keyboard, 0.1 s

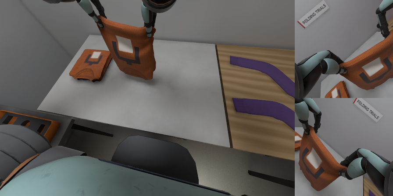R -7 169 295, -15 98 14, 13 -12 98, 3, tips 7 30 104, 18 43 106, 3 48 105. L -150 169 340, 19 98 6, -27 11 -96, 2, tips 8 -42 103, 14 -55 106, 3 -59 104. Base. Head 12 52. Camera 1268, -4 90 44, 100 5 0

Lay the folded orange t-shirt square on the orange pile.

R> a1 x3 L> a1 x2 B 1 17 0.8
